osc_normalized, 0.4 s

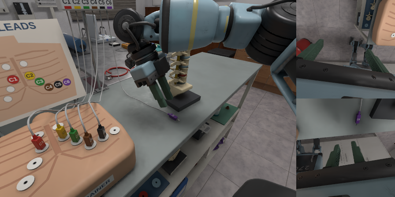R 481 -267 115, -39 -26 -88, 43 -90 8, 30. L 410 336 287, 0 0 -100, 0 -100 0, 110. Base. Head -32 33. Camera 231 -47 336, 70 -45 -55, -54 -84 0

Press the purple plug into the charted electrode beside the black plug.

[0.109, -0.289, -0.337, -0.279, 0.311, -0.139, 0.46, 0.000, 0.000, 0.000, 0.000, 0.000, 0.000, -1.00, 0.000, 0.000, 0.000, 0.000, 0.000]
